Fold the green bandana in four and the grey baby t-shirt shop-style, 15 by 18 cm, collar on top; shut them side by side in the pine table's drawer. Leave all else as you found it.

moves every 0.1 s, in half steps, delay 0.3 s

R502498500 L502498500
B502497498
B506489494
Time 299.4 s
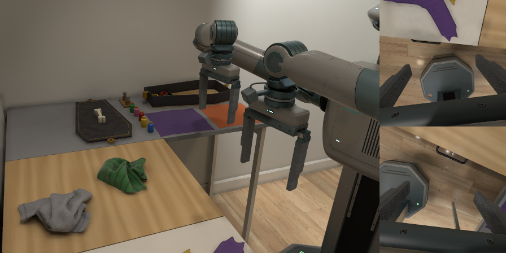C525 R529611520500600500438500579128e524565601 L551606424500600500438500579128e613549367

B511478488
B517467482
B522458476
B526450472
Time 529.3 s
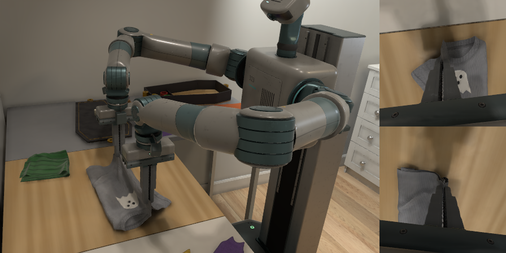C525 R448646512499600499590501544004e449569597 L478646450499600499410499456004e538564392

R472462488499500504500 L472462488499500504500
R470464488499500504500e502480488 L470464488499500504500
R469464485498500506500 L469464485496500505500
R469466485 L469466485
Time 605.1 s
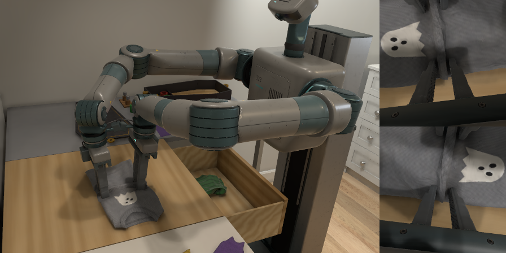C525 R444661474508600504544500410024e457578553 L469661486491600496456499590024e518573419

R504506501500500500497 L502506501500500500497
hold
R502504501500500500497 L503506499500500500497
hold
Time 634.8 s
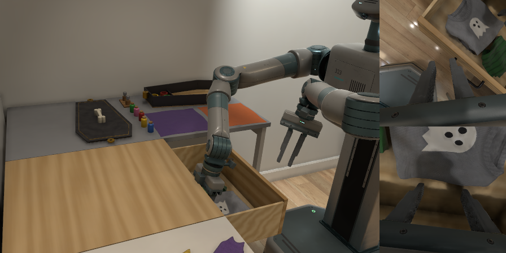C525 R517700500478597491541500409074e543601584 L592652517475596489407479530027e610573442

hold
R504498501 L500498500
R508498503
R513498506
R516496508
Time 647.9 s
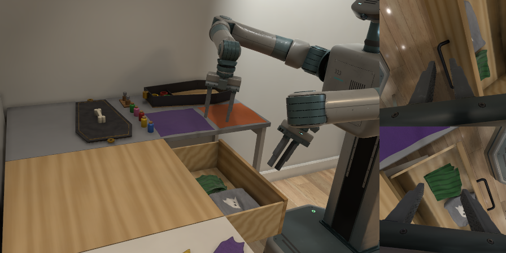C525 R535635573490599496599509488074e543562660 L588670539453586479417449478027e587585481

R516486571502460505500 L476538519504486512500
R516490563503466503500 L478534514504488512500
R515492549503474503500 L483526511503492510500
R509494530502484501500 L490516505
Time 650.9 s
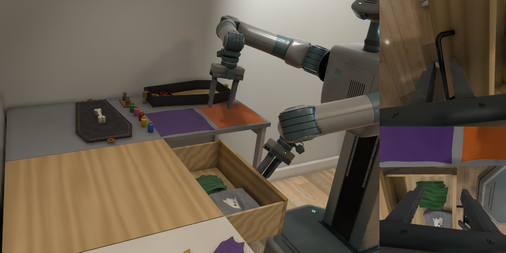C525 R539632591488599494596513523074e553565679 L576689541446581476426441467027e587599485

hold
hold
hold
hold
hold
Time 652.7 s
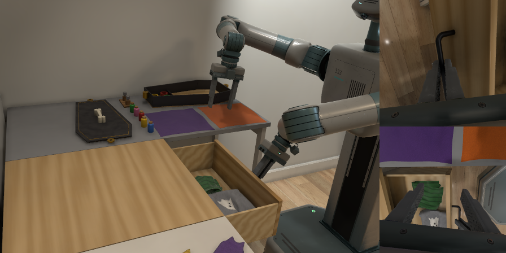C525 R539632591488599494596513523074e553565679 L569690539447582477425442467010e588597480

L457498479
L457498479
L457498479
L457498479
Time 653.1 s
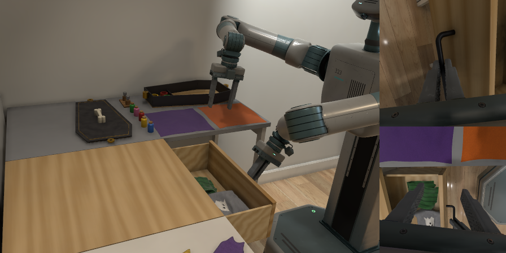C525 R539632591488599494596513523074e553565679 L563690536447582477425442467010e589595477

L457498479
L457498479
L457498479
L457498479
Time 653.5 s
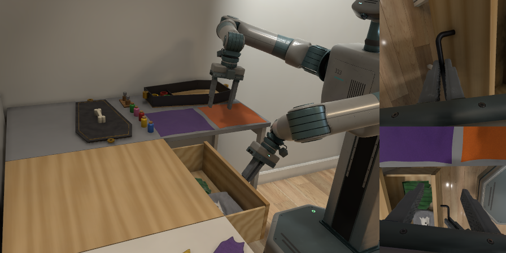C525 R539632591488599494596513523074e553565679 L557690533447582477425443467010e589594475

L457498479
L457498479
L457498479
L457498479
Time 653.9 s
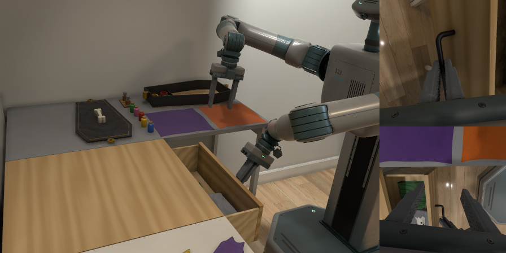C525 R539632591488599494596513523074e553565679 L552690531447582477425443467010e590593473

L457498479
L457498479
L457498479
L457498479
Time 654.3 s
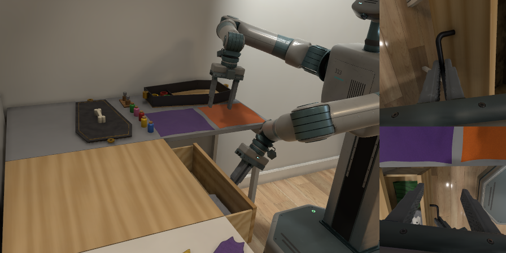C525 R539632591488599494596513523074e553565679 L546690528447582477425443467010e591592471

L457498479
L457498479
L457498479
L457498479
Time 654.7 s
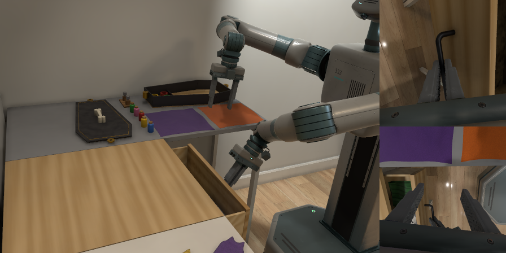C525 R539632591488599494596513523074e553565679 L540690526447582477425443467010e591591470

L457498479
L457498479
L457498479
L457498479
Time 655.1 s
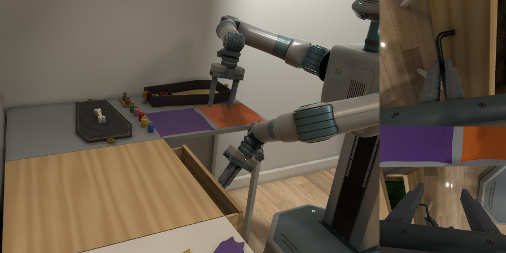C525 R539632591488599494596513523074e553565679 L535690523448582477425443467010e592591469

L458498479
L458498479
L458498479
L457498479
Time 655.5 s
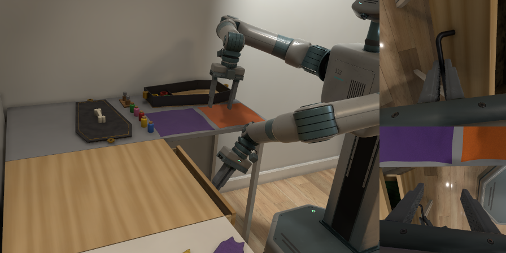C525 R539632591488599494596513523074e553565679 L529690521448582477425443467010e592591469

L457498479
L460498480
L465498484
L473498486
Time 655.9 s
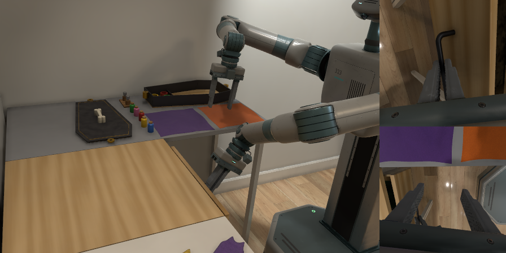C525 R539632591488599494596513523074e553565679 L523690518448582476425443467010e592591469

L482498492497502503500
hold
hold
L493498496
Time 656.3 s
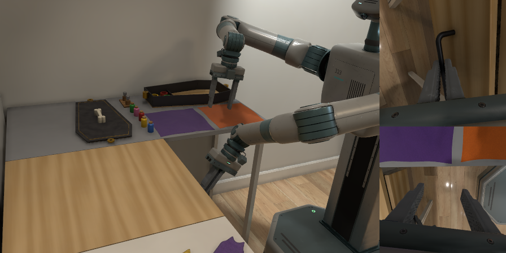C525 R539632591488599494596513523074e553565679 L520690517447582476425442467010e592591469

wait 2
L493498496
L491498495
L487498494
L484498492
L484498492
L484498492
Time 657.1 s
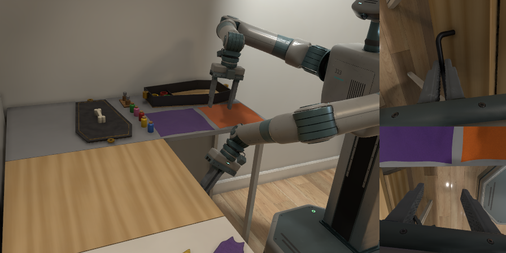C525 R539632591488599494596513523074e553565679 L519690516447581476426442467010e592591469

L484498492
L484498492
L482498490499502504500
L482498490
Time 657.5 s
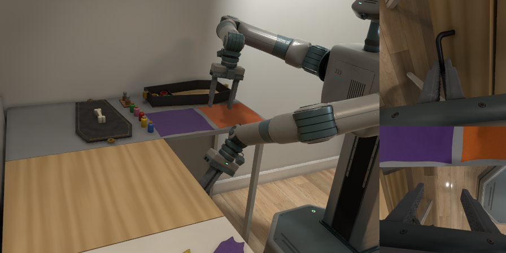C525 R539632591488599494596513523074e553565679 L517690516447581476426442467010e592591469

L482498490
L482498490
L484498492
L482498492
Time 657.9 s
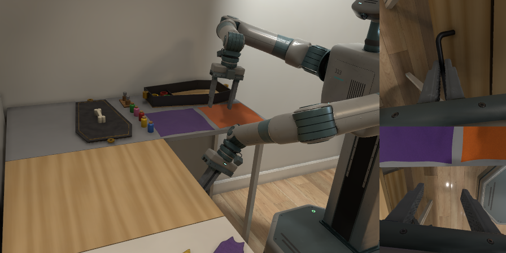C525 R539632591488599494596513523074e553565679 L516690515447581476426442467010e591592469

L482498492
L482498490
L482498490
L480498489
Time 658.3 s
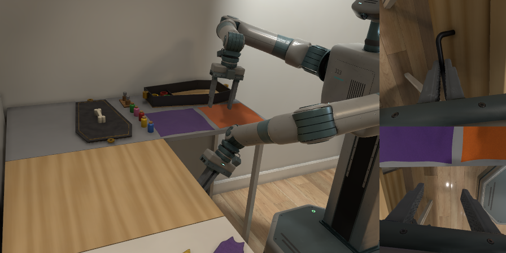C525 R539632591488599494596513523074e553565679 L514690514447581476426442467010e591592470

L477498488
L473496486
L471496486
L501500498500500500500
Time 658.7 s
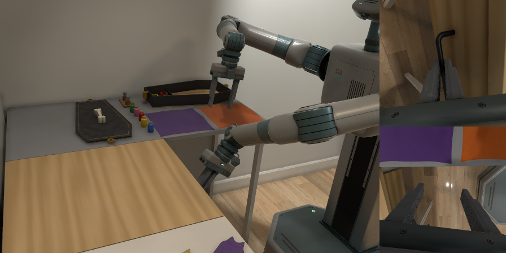C525 R539632591488599494596513523074e553565679 L514690514447582476425442467010e592592470

hold
hold
hold
hold
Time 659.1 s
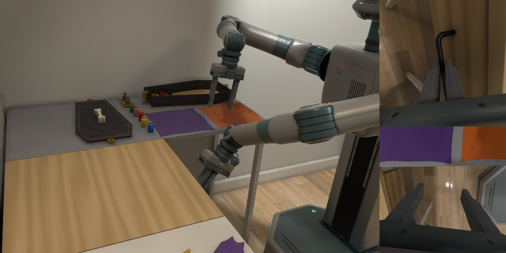C525 R539632591488599494596513523074e553565679 L514690514448582477425443466010e592592469

L503496499500500500500
hold
hold
hold
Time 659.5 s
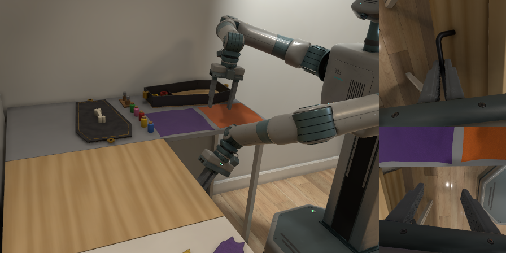C525 R539632591488599494596513523074e553565679 L514690514448582477425443466010e591592469

L503496499500500500516
hold
L504498501
hold
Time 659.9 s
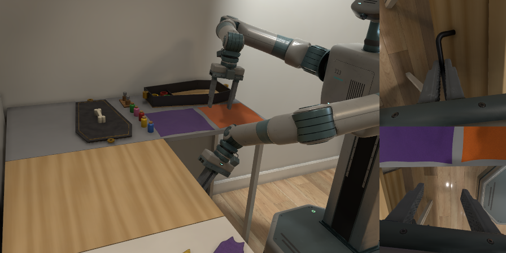C525 R539632591488599494596513523074e553565679 L514690514448582477425443466012e592592469

hold
hold
hold
hold
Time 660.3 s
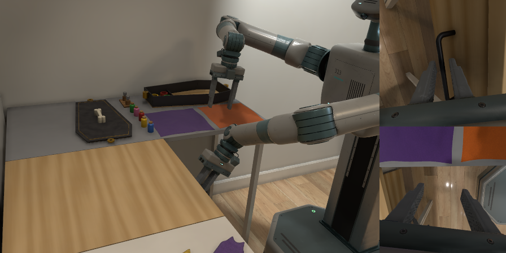C525 R539632591488599494596513523074e553565679 L514690514448582477425443466026e592592469

L509486503499500502500
L519472507499502504500
L533448514498502506500
L545432516
L556420515501504498500
L564418509501504490500
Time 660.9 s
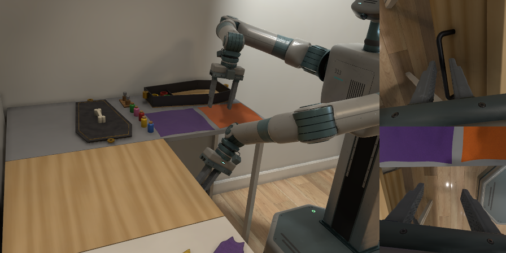C525 R539632591488599494596513523074e553565679 L517685516447581477426442467026e592590468

L570420501503506484500e521424465
L573424489505506480500
L575428477505506480500
L578430470505504480500
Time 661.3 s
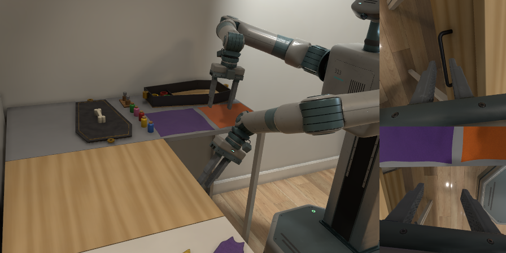C525 R539632591488599494596513523074e553565679 L525674517449583478423444468026e594580464

L578434463505504480500
L579436460505504480500
L579440460505506480500
L580440458505506480500
